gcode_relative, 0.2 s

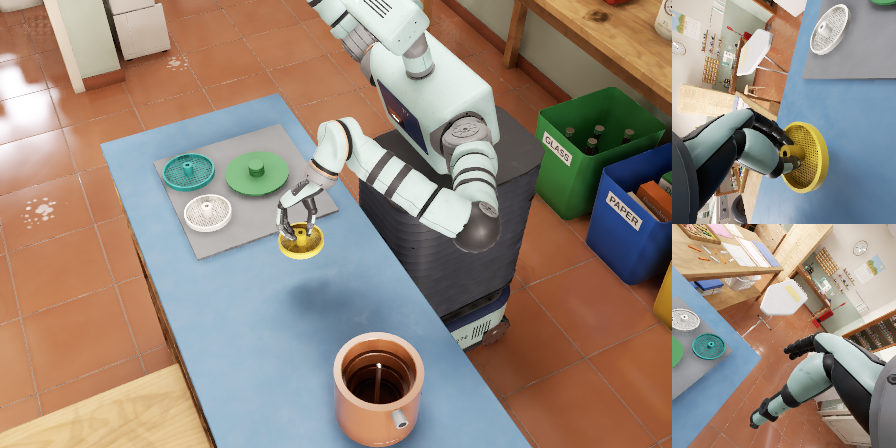R 502 -278 419, 0 0 -100, 100 0 0, 81, tips 13 -10 103, 18 89 104, 3 90 105. L 560 276 134, 7 36 -93, -94 33 6, 14, tips 13 -26 104, 18 -52 105, 3 -53 105. Base. Camera 922 1114 1126, -32 -61 -73, -88 47 -1

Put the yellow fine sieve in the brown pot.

T2 G91 G1 X3.1 Y45.8 Z13.1 A-0.6 B-0.3 C5.4 S0.5
